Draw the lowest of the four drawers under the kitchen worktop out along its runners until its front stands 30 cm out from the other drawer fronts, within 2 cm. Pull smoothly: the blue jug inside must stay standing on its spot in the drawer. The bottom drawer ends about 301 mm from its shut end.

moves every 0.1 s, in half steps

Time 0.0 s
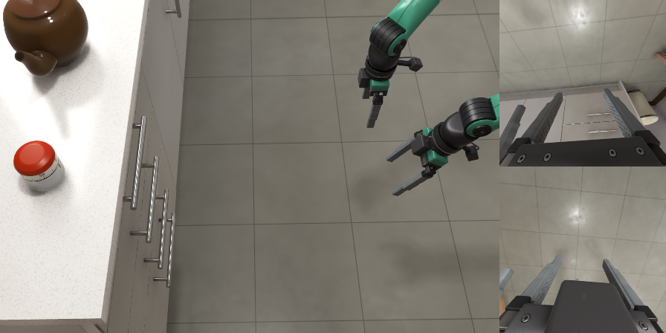C558 R569766455500600500500500600080e603662481 L577765407452588500500500400080e654673407

L500500500500500500460
R498506504498502504500 L498496490494506502460
R493518512491504512500 L493488476482514503460
R489528525485510521500 L490478455466526504500
R486536541479514531500 L487466435452538506464
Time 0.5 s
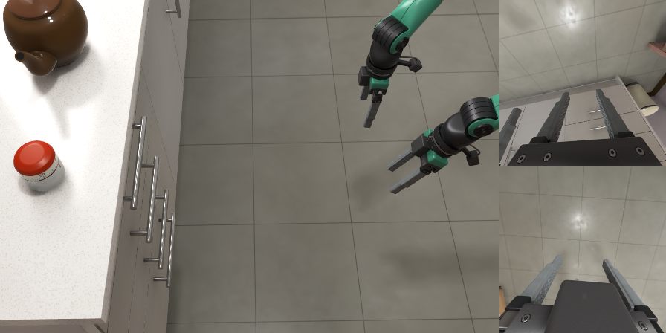C558 R567769457492600495503506600080e607665485 L575763402450586494490487401044e655673407

R488528551474516539500 L486458421440544505500
R491514556474518543500 L486452411434546503500
R499494560474518545500 L488446409430546499500
R505476562474518545500 L494442410428546495500
R511454563476518547500 L498438410426544491500
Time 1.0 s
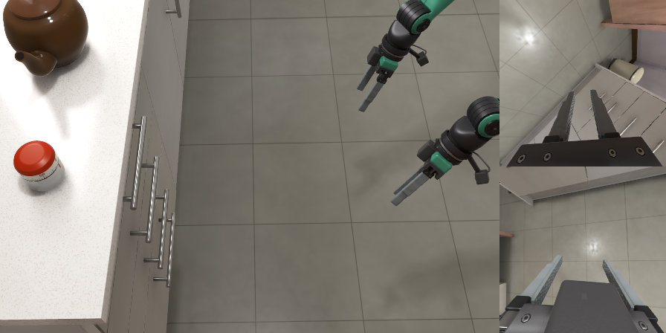C558 R567770469461590479511527596080e629674502 L573752384444578472458445428030e658672410

R517436563478518547500 L502436410427542487500
R521422559482518545500 L504436416431536485500
R524420553484516539500 L505442426439530485500
R520426543486512533500 L507450442449522486500
R514440533491508526500 L506462456461516488500
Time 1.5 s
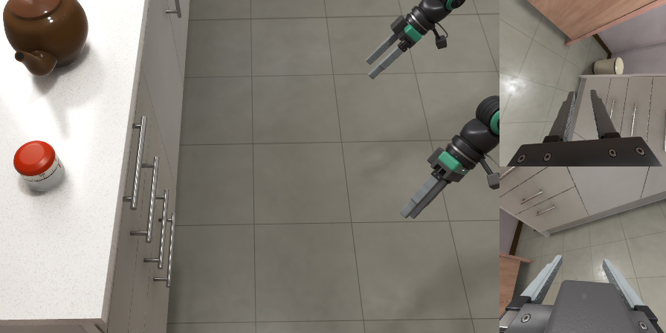C558 R571754481435571474512543590080e655673514 L574740368443567453438427471030e661671414

R509458522495506518500 L505474472474510491500
hold
hold
hold
R500500500 L500500498
